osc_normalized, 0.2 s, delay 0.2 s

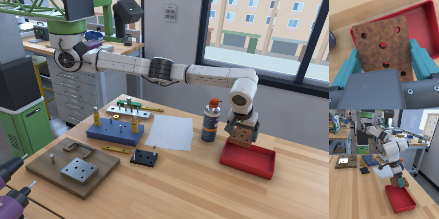R 1049 83 121, 16 34 -93, 97 -20 10, 80. Base. Camera 1034 -726 667, -31 80 -51, 92 39 4

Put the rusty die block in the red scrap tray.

[-0.003, 0.002, -0.099, 0.000, 0.000, 0.000, -0.49, 0.000, 0.000, 0.000]
